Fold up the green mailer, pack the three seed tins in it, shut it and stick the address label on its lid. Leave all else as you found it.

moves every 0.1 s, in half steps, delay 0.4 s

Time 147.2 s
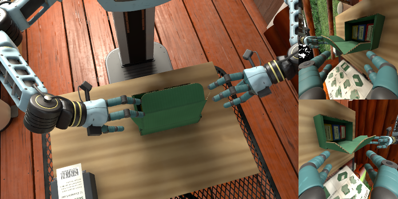C566 R488651304579559518558419513083t518450631i519550631m481549631r481450631e402623357 L555652319420557481556582513083t519550631i519451631m481450631r481549631e609619406

R499500503
R503500505 L496500502
R516502514495500498500 L480502504495502498500
R531504524489500497500 L463504506489502497500
R536506533486500496500 L454506511486502496500e504496507
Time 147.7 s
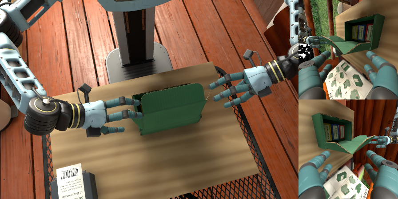C566 R488652304580557518556418513083t518450631i519550631m481549631r481450631e401625358 L556652319420557481556582513083t519550631i519451631m481450631r481549631e609619406

R535506536487500498500 L454504516487502498500e505494509
R530504534490498498500 L461504516490502498500
R526504532493494499500 L466504516495506498500
R527504524500486500500 L466504509499514498500
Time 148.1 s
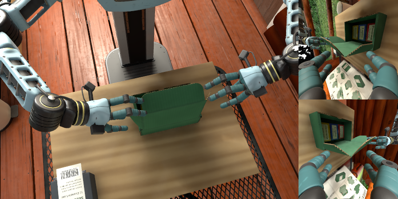C566 R491653306581557516555418516083t518450631i519550631m481549631r481450631e401625358 L552653320421558480557582509083t519550631i519451631m481450631r481549631e609619407

R527504517505478504500 L467504502506522499500
R530504509510472506500 L469504494513528500500t500499500
R529504503515468508500 L475504491518532500500
R526504502518466508500 L476504490518534500500
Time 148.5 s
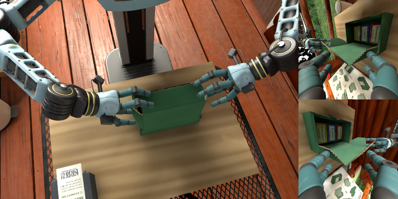C566 R496653311581557514554419522084t518450631i519550631m481549631r481450631e399625359 L545653322421557478558581504084t519550631i519451631m481450631r481549631e610618408

R523502501516466509500 L477502492518532500500
R519502506513476507500t500502501r500503501 L482502496513524500500
Rr500505501 Lr500497501
R506498506r500505501 Lt499498500
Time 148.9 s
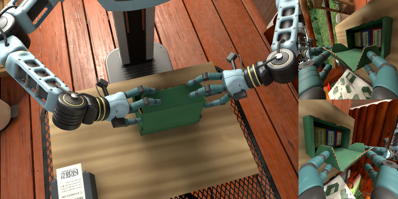C566 R501654312575559530553419525084t519449631i519550631m481549631r481448631e407625354 L541654321419559496559581500084t519551631i519450631m481450631r481550631e604618400

Lr500498501
R502498504t500503500i500495500m500496500r500505500 Lt499497500r500497501
Rt500506501i500490501m500491501r500510501
hold
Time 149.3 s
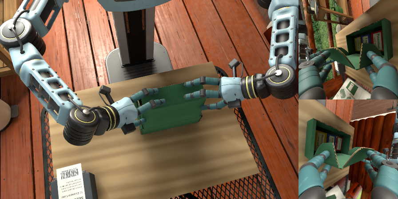C566 R503655313568559544553420526085t519449631i519550631m481549631r481448631e419625350 L539655320420560510560580499084t519551631i519450631m481450631r481551631e596619391

R502498504499500498500t499507500i500492500m500492500r500509501
Rt499507500i500494500r500506500
Rt499505500i500498500m500499500r500501500
Rt500502500i500501500m500502500r500498500
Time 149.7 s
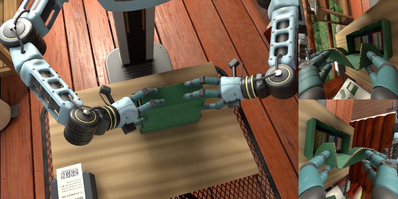C566 R503655313568559544553420526078t519450631i519545632m481545632r481453631e419625350 L539655321420560511560580499083t519550631i519450631m481450631r481551631e595619391

Rt500501500i500502500m500504500r500496500
R499500507496500497500t500501500i500503500m500504500 L497500506496500502500
R496504527482502496500t500501500m500504500 L494504526483502498500
R491512548468504492500 L490510546468502495500r500498500
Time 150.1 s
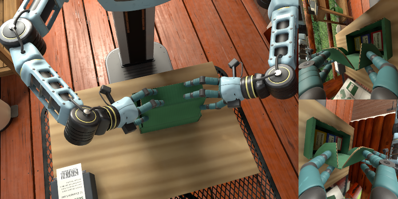C566 R503655313568559544553419527072t519453631i519541632m481540632r481457632e419625350 L539655321420560511560580499083t519550631i519450631m481450631r481550631e595619391

R488516563456504490500i500502499m500502499r500498499 L487516561457502491500
R486520567453502489500t499500500m500502499 L487520564452502491500
R488524563452500487500 L489524560451502490500t500499501
R487530557453500489500i500501500r500498500 L489530556451502490500t500500501
R490534553453498489500 L489534551451502490500
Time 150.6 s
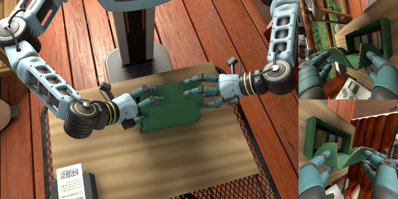C566 R503656316569561538552421533075t519452631i519544632m481544632r481455632e413625352 L538656323421561506561579492083t518549631i519450631m481450631r481549631e600619395

R491538550453498489500 L488538550452500491500r500501499
R491540548452498487500 L489540547452500491500
R491540543456500490500 L490540541455500492500r500502499
R495528530470500491500 L493528529469502494500r500502500
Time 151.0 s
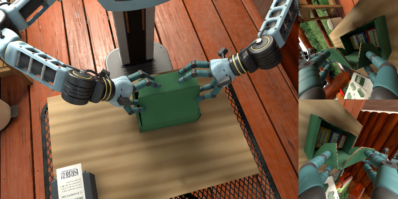C566 R501660326573565519548430553077t518452631i519545631m481546631r481454631e398626360 L536660333425566489565569470083t519549631i519450631m481450631r481548631e610619408

Lt500499500r500502500
Lr500502500
R501500502500498500500 Lr500502500
Lt500499499
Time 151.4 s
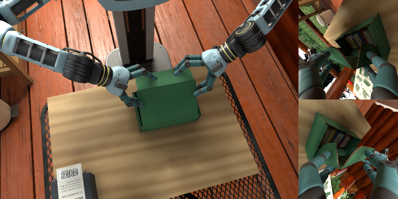C566 R499666333577564501544446571078t518451631i519546631m481546631r481454631e389628367 L535666340429564470569554452084t519550632i519450631m481450631r481548631e616621420

hold
Lr500502500
Lt500498500
Rr500499500 Lt499499501i500498500m500498500r500504501
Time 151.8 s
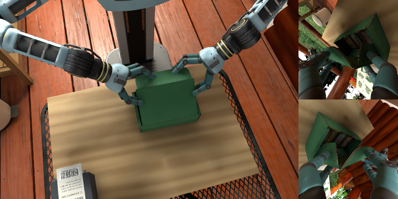C566 R499668335578562497543450575079t518451631i519546631m481546631r481453631e387629369 L534668342430563466570550448084t519551631i519450631m481450631r481549631e617622422

R500500500505504509500t500501500i500501500m500501500 Lt499500501r500505500
R499500498508510523500t500499500i500503500m500504500r500497500e522474482 Li500498500m500498500r500505500
R498502496512514535500t500498500i500506500m500506500r500495500 Lr500505500e498494496
R495502496514516540500t500498501
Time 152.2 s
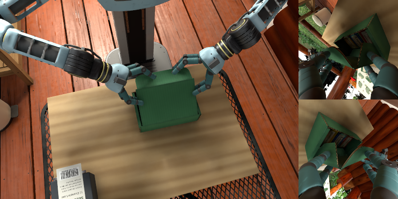C566 R499668335578562497543450575079t518451631i519546631m481546631r481453631e387629369 L534668342430563466569550448085t519551630i519450631m481450631r481550631e617622422

R494502494515518542500t500498500r500494499 Lr500502500
R494502492514518543500t500499500 Lr500499500
R494500492514518543500 Lt501500500r500497500
R496500493514518543500r500499500 L499498503
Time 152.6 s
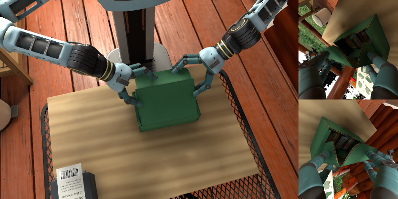C566 R499668334569572497553452570084t519449631i519549631m481550631r481452631e390625367 L534668342430563466569550448087t518552631i519449631m481448631r481554631e617622422

R496500493514516543500 L513488495r500497500
R496502493514516543500r500501500 L533474485500498500500r500497500
R497502495511512533500 L538470461512478493500
R498502496504508520500i500498501 L532476437528452485500r500499500
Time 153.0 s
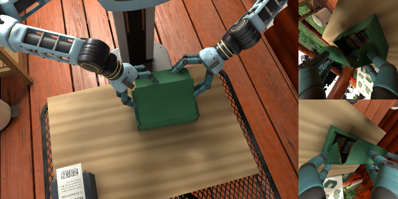C566 R497669333549587498570462560089t519448631i519553631m481552631r481447631e397619361 L534668342430563466569550448087t518552631i519448631m481448631r481554631e617621422

Rm500496501 L520482419542430477500
R497502499499502503500i500499500 L513486409548418475500r500501500
R496502502m500495501 L499496405546426476500
Ri500498500 L482514403542440480500
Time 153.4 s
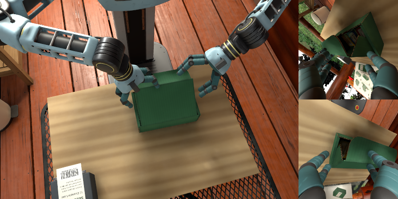C566 R496669332530595502582474551089t519448631i519553631m481555630r481448631e407614356 L539665338433565465573551455087t519552631i519448631m481448631r481552631e617621422

R499502503m500495501 L453540400535464486500
Ri500497500 L428564400530486493500
L416582411525500500500
Ri500497501 L419594425520506503500
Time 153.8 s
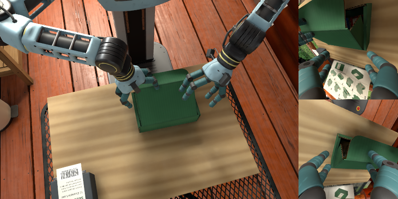C566 R496669331528596502583475550090t519448631i519554631m481554631r481448631e409614355 L541664323458583462589546502087t519552631i519448631m481448631r481552631e608608409

Rm500496501 L435604451515508503500
L455610474511506503500
R499504503490502494500 L471590502511506503500
R499510503477506487500 L482556521511506503500
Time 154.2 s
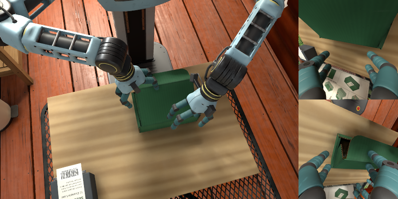C566 R496669331528596502583475550089t519448631i519553631m481552631r481448631e409614355 L531675307465590475590540519087t519552631i519448631m481448631r481552631e589610389

R499514503465508480500i500496500m500498500 L488522524508506502500
R502516504458510477500m500499500 L494506519505502502500
R504518503457510475500i500496501 Lt500501500
R504518500456510473500i500496501m500501499
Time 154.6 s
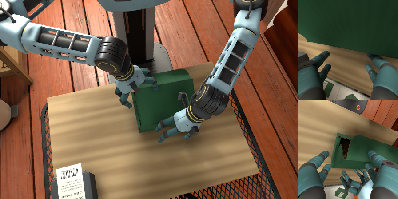C566 R496670331529596499583475550089t519448631i519553631m481550632r481448631e408614356 L523691303462591485590540518087t519552631i519448631m481448631r481552631e576623379

R504522498457510475500m500502499 L499500503500500500500
R505524497457510475500e475526513
R504528503464506483500m500502500e488528507
R502528508472500494500e496528500 Li500499500
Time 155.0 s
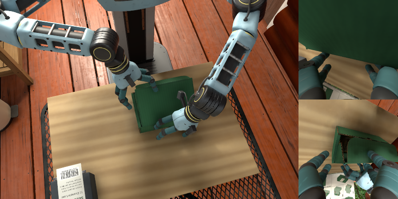C566 R496672331540588476583476551088t519448631i519552631m481549632r481448631e401615359 L523693305461591489590540518088t519552631i519448631m481448631r481552631e576624379

R500530513480496504500i500494502e502528495 Lt500499500
R499530514484496508500i500494502m500501500e505530493
R499524514489496508500i500493502
Rm500502500
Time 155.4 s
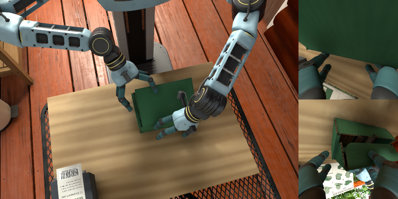C566 R497676330549575455582478552090t519448631i519554630m481551631r481448631e395619362 L523693305461591489590540518088t519553631i519448631m481448631r481552631e576625379

Lt499499500i500499500
R501502502499500503500
R501502502i500493501m500503500
hold
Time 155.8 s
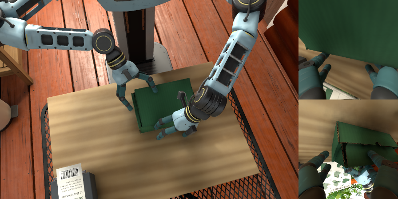C566 R496680332548573450582485556089t519448631i519553631m481551631r481448631e395624362 L523693305461591489590540518088t519552631i519448631m481448631r481552631e576625379

R498502501504498507500m500504500
R493502499518494520500i500493500 Lt501500500
R490502498534492534500 Li500499500
R491502500546490544500 Lt501501500
R496500500550490548500 L500496500497498499500
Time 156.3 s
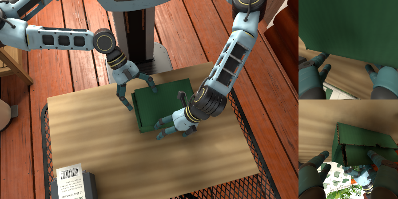C566 R496680332547573450582486556089t519448631i519553632m481551631r481448631e396624362 L523693305461591489590540518087t518551631i519448631m481448631r481552631e576624379

R501500502550492548500 L505484493490496498500
R505502504550492548500m500499500 L511466487485492497500
R506506503550494551500m500498500e606482461 L518440491483492498500
R506508503550494551500i500499500m500497500 L526420502485492497500i500501500
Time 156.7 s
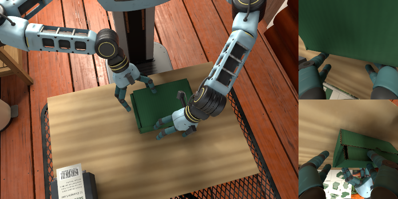C566 R494681332534588467581490557087t519448631i519551631m481555631r481448631e399620359 L522693305461591489590540518088t519552631i519447631m481448631r481552631e576625379

R508510502548496552500i500504500m500496500 L537416519488494495500
R508512502542498545500i500505499 L551422536494496492500e548438540
R506510503528500531500 L568438555499498489500
R502506504513500516500i500503500m500497501 L582448569502500487500
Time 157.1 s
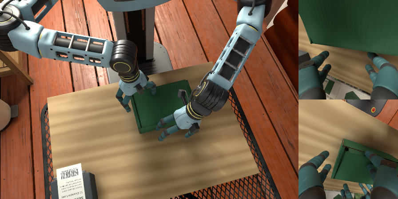C566 R494682333509600496581495558082t519448631i519547631m481555631r481448631e413616353 L524687303463591480589541519089t519552631i519447631m481448631r481552631e578621380

R500502504 L589456577504500486500
R497496504 L591458581505502484500
R499480503 L592460583505502484500
R498460501m500498501 L583464574506502486500
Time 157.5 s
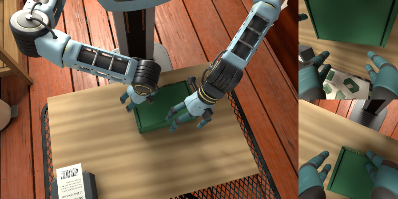C566 R495683333486597519581500559087t519448631i519551631m481552630r481448631e430617349 L534674309468591475591537519088t519552631i519448631m481448631r481552631e587610387

R499446503m500501500 L557474551
R499446503
R498464501
hold
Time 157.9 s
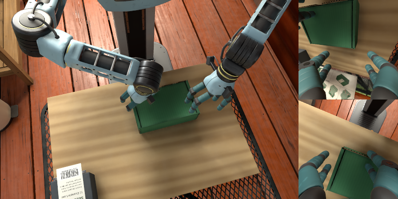C566 R494682333485597520581501559088t519448631i519552631m481551631r481448631e432617349 L549667322476594476594529519088t519552631i519448631m481448631r481552631e599604399

hold
hold
hold
hold
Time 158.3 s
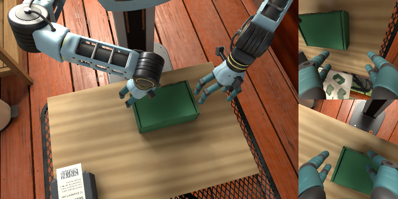C566 R495674333485597519581501559088t519448631i519552631m481552631r481448631e431613349 L555665326478595477594527519088t519552631i519448631m481448631r481552631e603602405

hold
R500500500 L500500500
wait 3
R478494489499486469500 L499498503
R459488474500472436500
R440484464493464411500
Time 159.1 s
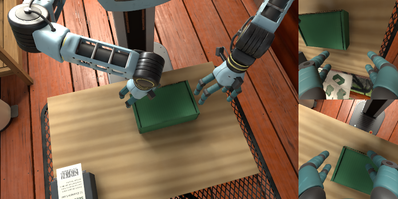C566 R495674333485597519581501559088t519448631i519552631m481552631r481448631e432613349 L555665326478595478594526520088t519552631i519448631m481448631r481552631e603602405

R433486459484466402500
R430488458469472403500
R431490455457476407500
R430494454441482416500
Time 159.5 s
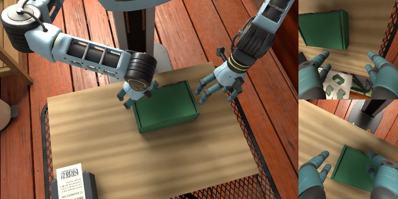C566 R493673331497598519576490564088t519448631i519552631m481552631r481448631e423614350 L555665326478595478594527520088t519552631i519448631m481448631r481552631e603602405

R427498453428488425500
R424502452414494441500
R424504450404500456500
R423508448397504478500
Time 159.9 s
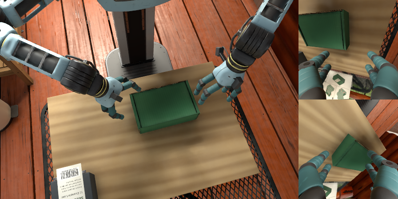C566 R483671324548587509549465580088t519448631i519552631m481552631r481448631e394624363 L555665326478595478594526520088t519552631i519448631m481448631r481552631e603602405

R429512452400510492500
R450512466428510500500
R472508481
R490504494
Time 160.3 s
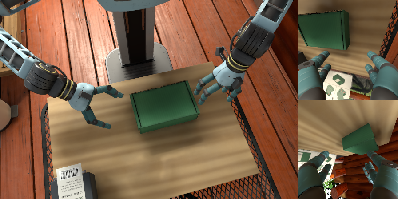C566 R471671315577561479534490594088t519448631i519552631m481552631r481448631e377630383 L555665326478595478594526520088t519552631i519448631m481448631r481552631e603602405

hold
hold
hold
hold
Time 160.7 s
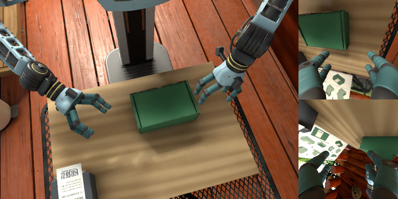C566 R462672308577542452538531587088t519448631i519552631m481552631r481448631e373630392 L555665326478595478594526520088t519552631i519448631m481448631r481552631e603602405

hold
R504498503
hold
hold
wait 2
